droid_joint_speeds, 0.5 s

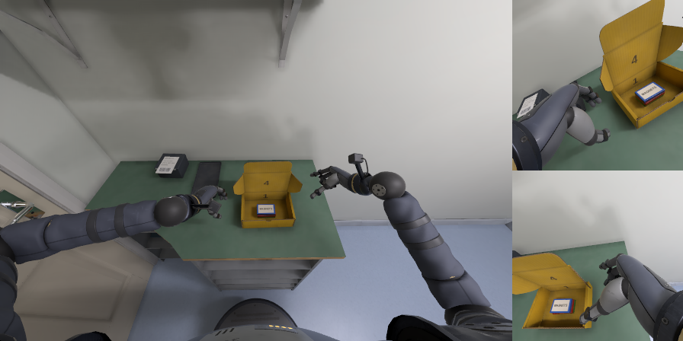R joints 5 41 -3 119 54 -65 58, 503 -224 1039, 10 71 -70, 95 -28 -15, 70, tips 15 -12 123, 15 103 125, 7 43 74, -10 40 66, -21 39 60. L joints 58 55 -87 128 21 -57 87, 459 111 983, 6 -29 -96, -99 12 -10, 55, tips 15 -12 124, 24 -82 125, 6 -82 125, -10 -40 66, -22 -39 59. Torso joints 811. Base. Head -2 47. Camera 129 -2 1522, 68 -3 -73, -4 -100 0

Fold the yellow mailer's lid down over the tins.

[0.04, -0.37, 0.10, -0.12, -0.14, -0.09, 0.77, 0.27, 0.000, 0.000, 0.000, 0.000, 0.000, 0.000, 0.000, 0.000, 0.000, 0.000, 0.000, 0.000, 0.000, 0.000, 0.000, -0.21, -0.01, 0.36, -0.15, 0.22, 0.17, 0.74, 0.05, 0.000, 0.041, 0.000, 0.000, -0.042, 0.000, 0.000, -0.039, 0.000, 0.000, 0.000, 0.000, 0.000, 0.000, 0.000, 0.000, 0.000, 0.000, 0.000, 0.00, 0.00]
